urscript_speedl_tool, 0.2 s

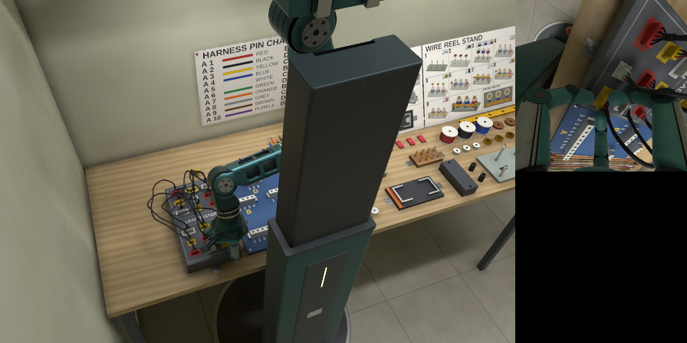R -65 1091 697, -7 99 16, -33 -17 93, 23, tips 0 -20 137, 17 10 135, -18 10 135. Base. Camera 1924, 1 75 67, 100 -2 0

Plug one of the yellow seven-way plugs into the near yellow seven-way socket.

speedl(in_tool([0.001, 0.002, -0.042, 0.00, 0.00, 0.00]), a=5)
rq_move(217)
set_thumb([0.000, 0.000, 0.000])
set_index([-0.001, 0.000, 0.008])
set_middle([0.000, 0.000, 0.009])
set_base([0.000, 0.000, 0.00])
